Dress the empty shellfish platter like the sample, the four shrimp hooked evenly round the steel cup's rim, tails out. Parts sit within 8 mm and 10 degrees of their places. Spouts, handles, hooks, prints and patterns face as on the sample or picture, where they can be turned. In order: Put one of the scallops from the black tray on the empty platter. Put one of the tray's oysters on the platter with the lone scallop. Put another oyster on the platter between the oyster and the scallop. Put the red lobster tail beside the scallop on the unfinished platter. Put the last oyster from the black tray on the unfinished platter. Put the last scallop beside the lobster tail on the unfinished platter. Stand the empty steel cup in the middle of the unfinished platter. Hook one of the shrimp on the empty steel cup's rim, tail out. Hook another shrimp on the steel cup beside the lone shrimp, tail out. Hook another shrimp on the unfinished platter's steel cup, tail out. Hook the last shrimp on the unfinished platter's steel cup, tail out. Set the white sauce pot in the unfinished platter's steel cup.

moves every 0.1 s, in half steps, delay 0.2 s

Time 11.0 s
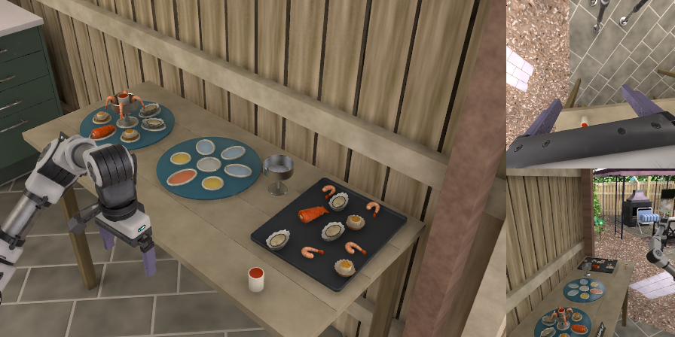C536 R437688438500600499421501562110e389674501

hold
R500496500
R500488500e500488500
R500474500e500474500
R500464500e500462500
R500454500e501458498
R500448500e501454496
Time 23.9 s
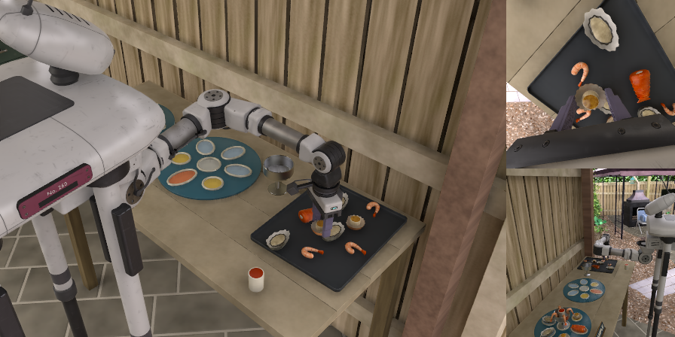C536 R543737515500600501465499594052e474678569

R412500576500454500500
R413500575500454500500
R415500576499456502500
R414500577499456502500
R414500577502454501500
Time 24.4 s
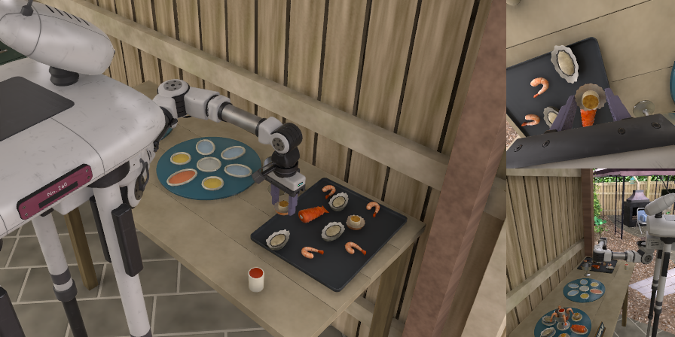C536 R519737536501600500428500570052e445678583

R413498575502454501500e386502507
R413498575499454502500
R415502576499456502500
R415504576500456500500
R415510576500454500500
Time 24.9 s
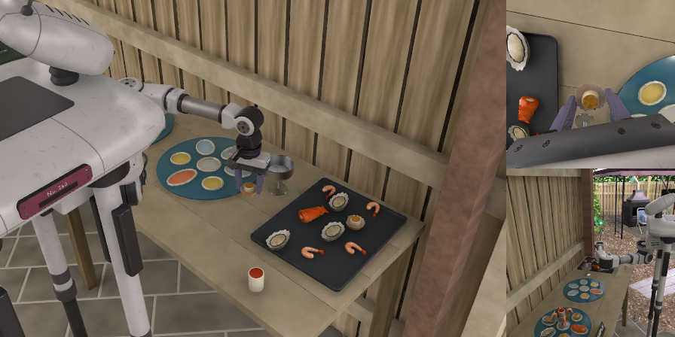C536 R495737557500600500406500533052e412678586

R415516576502454501500
R421520570502458501500
R432518561499464502500
R454512542499476502500
R476506522502488501500
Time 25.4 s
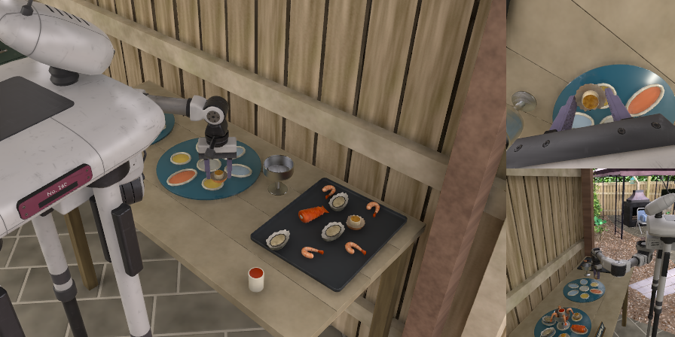C536 R472741577500600500400500492052e384679579

R492502509
hold
R500500500500500500500
R500500500
hold
R501508503
R504516505500498500500
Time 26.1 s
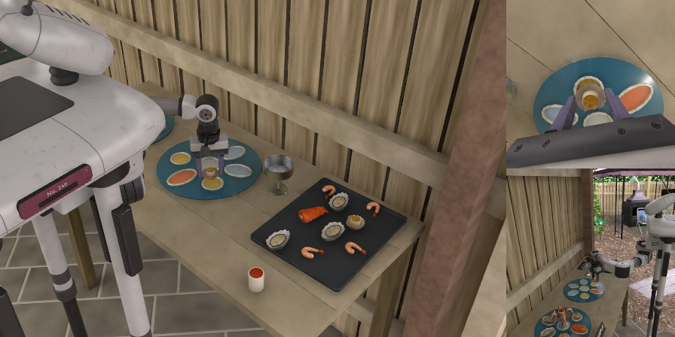C536 R468742581500600500401500484052e377679576

R506522506
R506524506
R504524505498500499500
R502520501
R500516500
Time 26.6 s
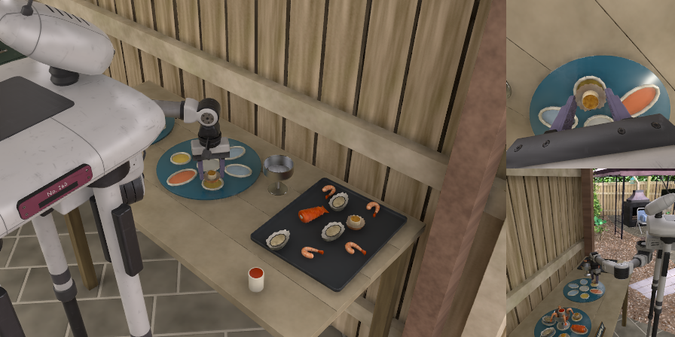C536 R468747583500600500402500483052e378682576

R500512500500500500513
hold
hold
hold
hold
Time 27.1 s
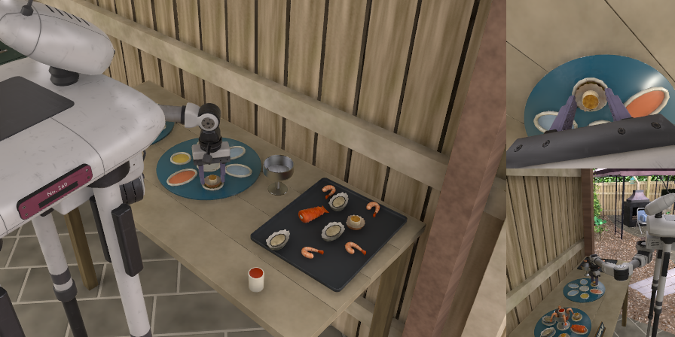C536 R469751583500600499402500483052e378684577

hold
hold
hold
R500492500
R500482500
R500460500e497486498
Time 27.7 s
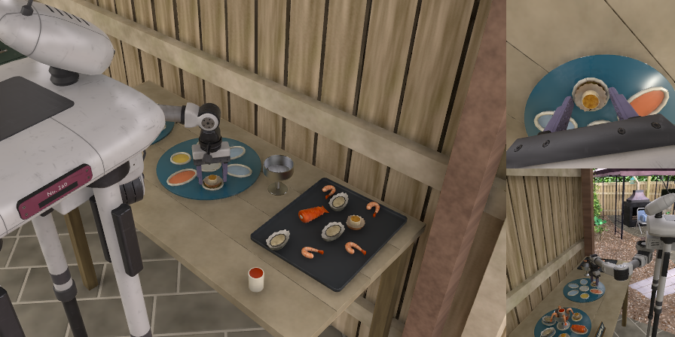C536 R469750583500600499402500483065e378684577

R505440496e503476499
R521430485500506500500e517466506
R542426472502514501495e540464516
R564430456502520501500e566462524
R582438444500526500500
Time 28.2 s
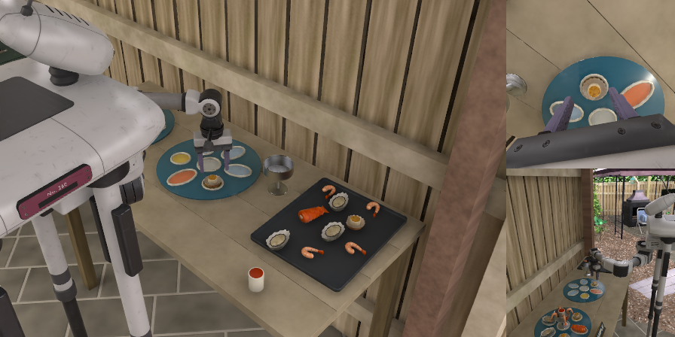C536 R473734580500600500401500488065e382676578

R590458439500528500500
R591480438500528500500
R592494436500530500500
R594498437500530500500
R594500437498528499500
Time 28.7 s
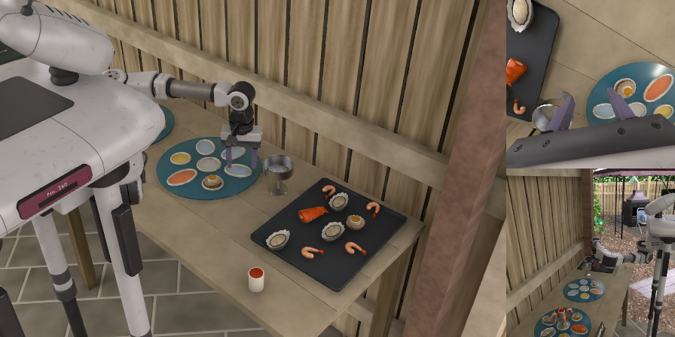C536 R495725565500600500401500511060e403670584

R592502436498528499500
R591502438501530498500
R593504439501530498500
R594516437501528498500
R592532436500528500500
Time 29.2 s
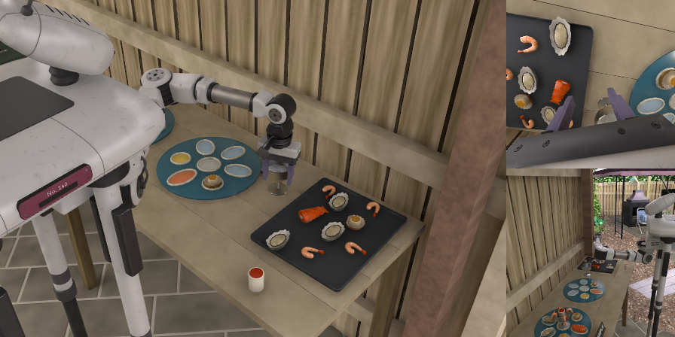C536 R520725547500600500408500538060e434670584

R592548436500530500500
R591560438499530497500
R586562441499528497500
R576554449501524498500
R551538466501516498500
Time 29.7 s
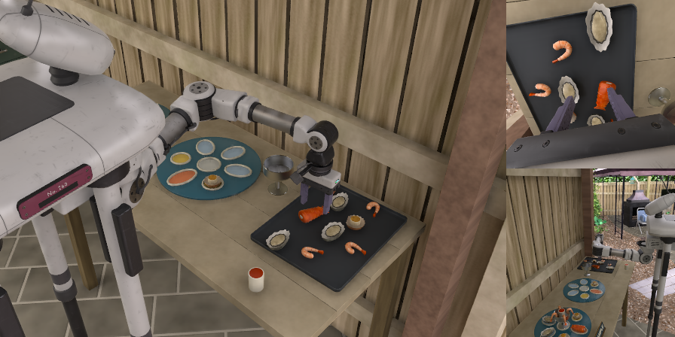C536 R546736530499600500422500562060e464675575

R525522483
R510508495498502499500
hold
hold
hold
